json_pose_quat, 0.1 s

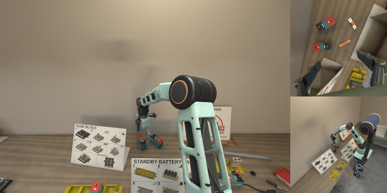R 511 148 227, -4 0 -100, -83 -56 3, 130. Base. Camera 11 135 798, 90 0 -44, 0 -100 0
{"arm": {"position": [0.511, 0.148, 0.227], "rotation": [0.009, 0.883, -0.469, -0.020], "gripper": 0.130}, "base": [0.000, 0.000, 0.000]}

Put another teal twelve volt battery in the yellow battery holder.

{"arm": {"position": [0.545, 0.116, 0.202], "rotation": [0.005, 0.897, -0.443, -0.012]}}
